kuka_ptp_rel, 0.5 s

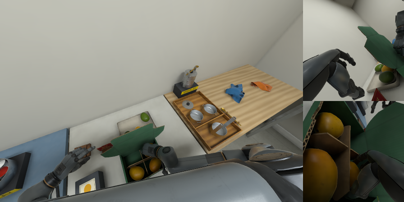R joints 11 49 -85 111 -33 -36 37, 305 -28 38, 39 -9 -92, 31 95 4, 44, tips 17 5 124, 27 87 125, 6 45 63, -14 42 57. L joints 0 95 -82 118 53 65 -17, 307 294 174, 58 -49 -65, -44 48 -76, 45, tips 17 -4 124, 27 -88 125, 6 -44 75, -13 -40 66. Torso joints 821. Base. Camera 125 -13 770, 62 -11 -77, -17 -98 0

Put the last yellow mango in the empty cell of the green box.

R: PTP_REL {A1 1.86, A2 1.70, A3 -1.62, A4 3.70, A5 1.40, A6 -2.43, A7 -0.11}
R: GRIP(46.7)
R: SET_thumb({thumb_x -0.1, thumb_y -1.3, thumb_z 0.0})
R: SET_index({index_x 0.2, index_y 2.0, index_z 0.0})
L: PTP_REL {A1 0.00, A2 0.23, A3 0.03, A4 0.24, A5 0.04, A6 -0.02, A7 0.01}
L: GRIP(45.6)
SET_torso({t1 -1.2})
